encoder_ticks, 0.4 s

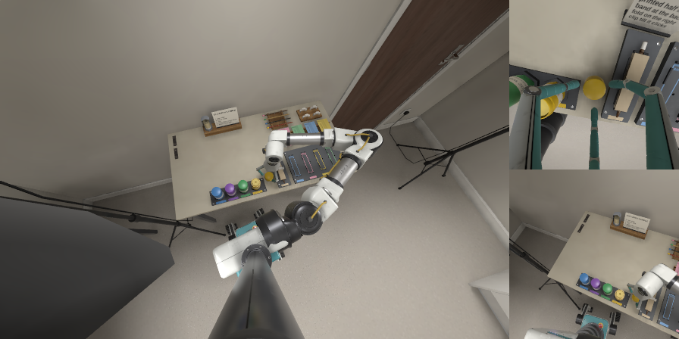R joints 105 74 -116 133 -96 78 -4, 316 -253 56, 0 0 -100, -45 -89 0, 68, tips 0 -40 200, 35 21 199, -34 21 199. Torso joints 377. Camera 47 -34 1016, 33 -15 -93, -42 -91 0
3244,2885,733,3558,956,2940,2000,68,0,-40,200,35,21,199,-34,21,199,377

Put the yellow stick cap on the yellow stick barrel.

3237,2885,729,3555,948,2933,1999,68,0,-40,199,36,21,199,-34,21,199,377
